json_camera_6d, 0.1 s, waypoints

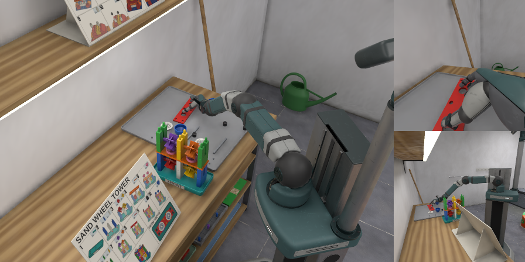R -43 -128 2103, -72 27 65, 40 -60 69, 56, tips 15 -1 124, 15 95 125, 6 44 74. Base. Camera 1332, 3 -75 -66
{"arm": {"position": [-0.043, -0.128, 2.103], "rotation": [-0.572, -0.755, -0.321, 0.401, -0.599, 0.693], "gripper": 0.056, "thumb": [0.015, -0.001, 0.124], "index": [0.015, 0.095, 0.125], "middle": [0.006, 0.044, 0.074]}, "base": [0.000, 0.000, 0.000]}

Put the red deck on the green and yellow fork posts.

{"arm": {"position": [-0.041, -0.115, 2.116], "rotation": [-0.572, -0.755, -0.321, 0.402, -0.599, 0.692], "gripper": 0.055, "thumb": [0.015, -0.001, 0.124], "index": [0.015, 0.095, 0.125], "middle": [0.006, 0.044, 0.074]}, "base": [0.000, 0.000, 0.000]}
